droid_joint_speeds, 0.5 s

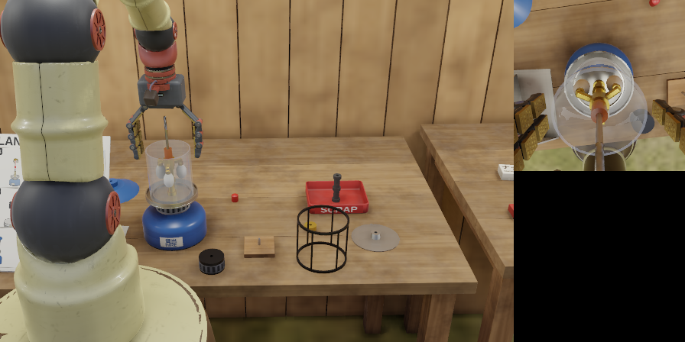R joints 2 15 29 92 0 43 1, 596 -17 215, 0 0 -100, -4 -100 0, 119. Torso joints 247. Base. Camera -600 -268 825, 88 4 -48, 4 -100 -1

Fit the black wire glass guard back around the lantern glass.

[0.00, -0.15, -0.14, -0.01, 0.00, 0.31, 0.00, 0.10, 0.000, 0.000, 0.000, 0.000]
